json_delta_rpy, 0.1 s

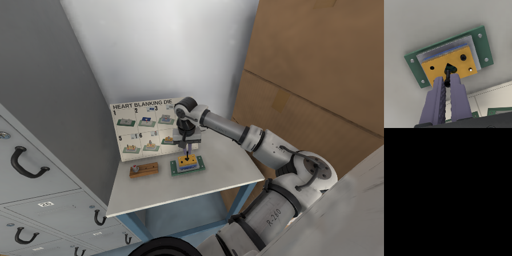R 598 -201 124, 2 0 -100, 38 92 0, 8. Base. Camera 246 -40 570, 69 -36 -63, -47 -89 0

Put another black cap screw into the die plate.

{"arm": {"position": {"x": -2.7, "y": -6.7, "z": -2.9}, "rotation": {"roll": -0.1, "pitch": 0.1, "yaw": 6.0}, "grip": 0.00}}
